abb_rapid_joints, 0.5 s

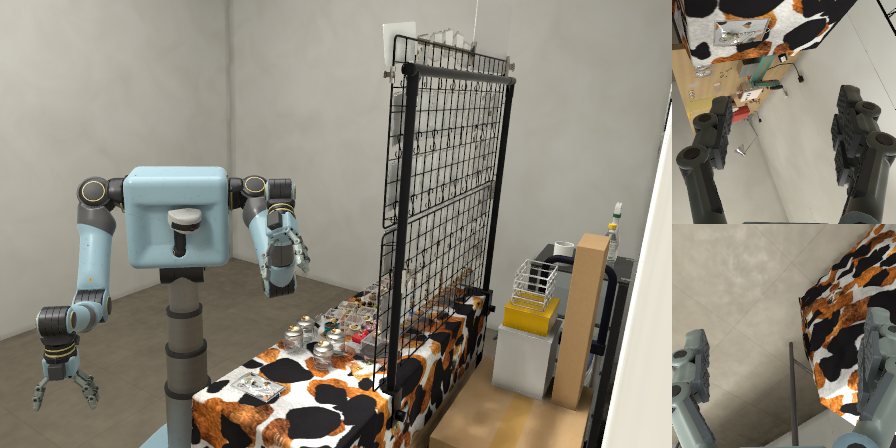R joints 29 0 86 0 -115 0, 512 -241 846, -2 0 -100, 0 100 0, 104. L joints 52 9 111 11 -110 -29, 617 272 1210, 76 -4 -64, 37 84 39, 76. Torso joints 463. Camera 1693 143 1617, -94 21 -26, 21 98 4
T_ROB_R: MoveAbsJ [29.4,-0.2,86.3,-0.4,-114.9,-0.1], vmax, fine, tool0;
T_ROB_R: g_MoveTo 104.0;
T_ROB_L: MoveAbsJ [51.7,8.7,110.8,11.5,-110.4,-28.5], vmax, fine, tool0;
T_ROB_L: g_MoveTo 76.0;
Set_torso [462.9];

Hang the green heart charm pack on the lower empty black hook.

T_ROB_R: MoveAbsJ [29.4,-0.1,86.2,-0.3,-114.9,-0.1], vmax, fine, tool0;
T_ROB_L: MoveAbsJ [56.1,-4.7,96.9,-10.2,-106.7,-15.0], vmax, fine, tool0;
